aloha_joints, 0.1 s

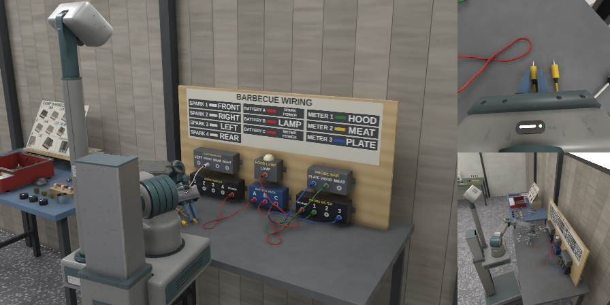R joints -66 90 -76 89 49 86 107, 494 114 16, -36 -56 -74, -84 54 0, 12. Torso joints 549. Camera -1039 -737 773, 88 40 -27, 41 -91 -2
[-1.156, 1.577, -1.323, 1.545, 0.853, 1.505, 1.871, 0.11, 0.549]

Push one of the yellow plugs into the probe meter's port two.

[-1.161, 1.549, -1.354, 1.548, 0.826, 1.536, 1.845, 0.00, 0.545]
